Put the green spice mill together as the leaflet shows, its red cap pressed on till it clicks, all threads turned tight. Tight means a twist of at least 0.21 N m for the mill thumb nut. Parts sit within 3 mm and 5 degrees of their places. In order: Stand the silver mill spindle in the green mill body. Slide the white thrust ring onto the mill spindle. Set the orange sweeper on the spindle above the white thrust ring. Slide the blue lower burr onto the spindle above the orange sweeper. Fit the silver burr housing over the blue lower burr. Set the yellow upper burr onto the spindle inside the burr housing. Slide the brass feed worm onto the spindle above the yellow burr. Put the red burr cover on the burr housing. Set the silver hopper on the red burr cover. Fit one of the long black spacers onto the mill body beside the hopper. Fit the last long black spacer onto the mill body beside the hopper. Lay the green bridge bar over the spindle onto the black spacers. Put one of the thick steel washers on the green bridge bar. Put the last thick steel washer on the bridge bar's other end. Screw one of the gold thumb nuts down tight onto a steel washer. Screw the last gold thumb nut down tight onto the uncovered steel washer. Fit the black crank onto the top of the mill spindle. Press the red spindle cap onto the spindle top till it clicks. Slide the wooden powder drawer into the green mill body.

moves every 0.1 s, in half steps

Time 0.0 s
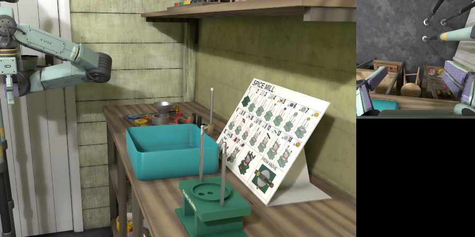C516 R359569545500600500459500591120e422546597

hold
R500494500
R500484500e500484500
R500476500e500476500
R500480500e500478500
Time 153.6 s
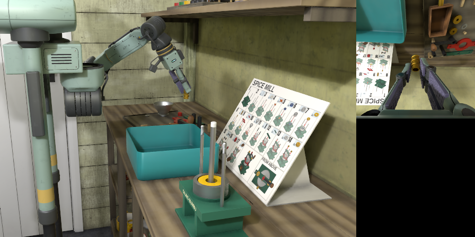C516 R506561578547587517468499595020e412550614

R513480385498506500500e566434495
R511480388498506498500
R511480386498506498500
R511478386500506500500
R513478387500506500500e580420463
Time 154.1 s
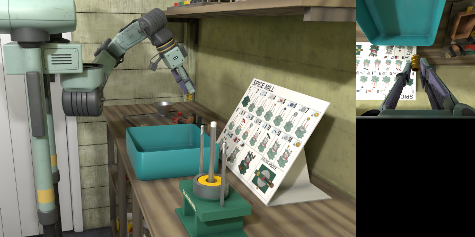C516 R508556548548587515472499596020e432531610

R511480388498506500500e574420454
R511480388e592438451
R511478388498504500500e612456445
R513478385498506500500e623470437
R511480388500506498500e619478427
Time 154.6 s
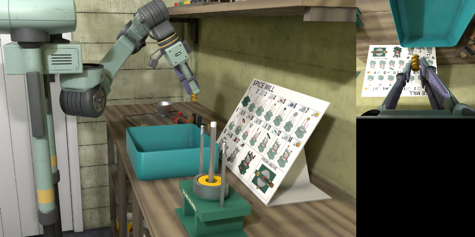C516 R511550518548587512476499597020e458516596

R511480388500506498500e612478416
R511482389e603484409
R511480389498504500500e598492402
R509480388498506500500e583490398
R509480388500506498500e572492393
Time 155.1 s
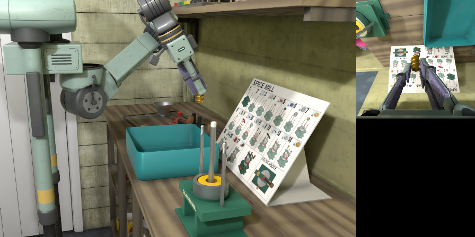C516 R514545488548587510480500598020e485511570

R509480388500506498500e562492391
R509482388e544488393
R511480388498506500500e534490391
R509480388498506498500e530500391
R509482390498506498500e526504392
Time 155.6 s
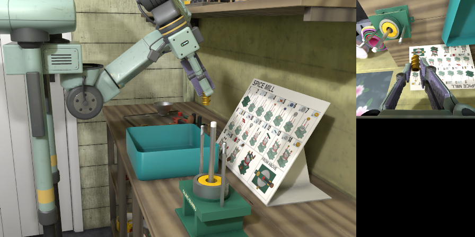C516 R516540459549587509484500599020e496509541

R510482394500506498500e518504393
R511484402e507506404
R508490424498504498500e502506427
R505496449
R504504473
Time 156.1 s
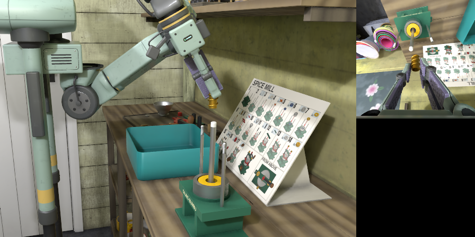C516 R518537436549587507487500599020e498510518

R502510488
R502510498500502500500
hold
R500502500
hold
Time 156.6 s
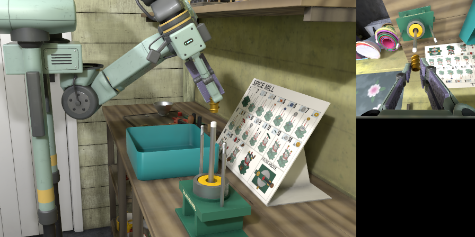C516 R518538434550587506488500599020e499511517

R500500500
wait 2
R502512498
R501522496
R501526494502500500500
R501522496
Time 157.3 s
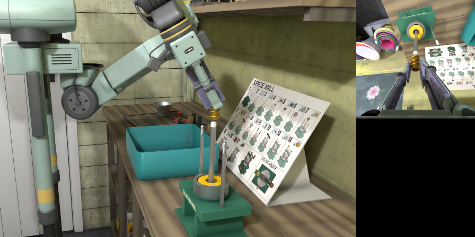C516 R518543434550587507487499599020e500512516

R500518498
R500514500
R500508500
R500504500
hold
hold
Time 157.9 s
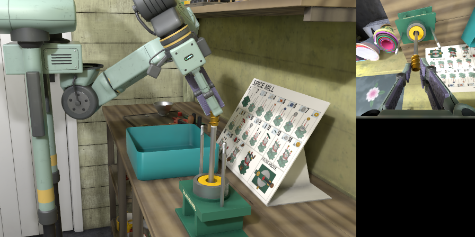C516 R518545434550586507488499599020e501514516

hold
R500516502
R500532502
R501550504e512516511
R499562504498500500500e514520512
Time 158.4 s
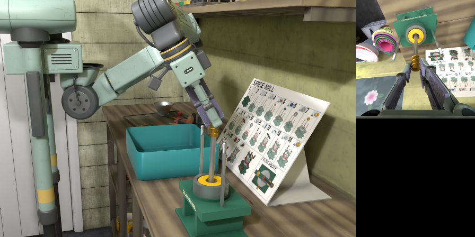C516 R518553434550586507487499599020e502516517

R498578502e518530512
R500590502e519536508
R500592500e519538504
R500578500e516534502
R498558500e512526500
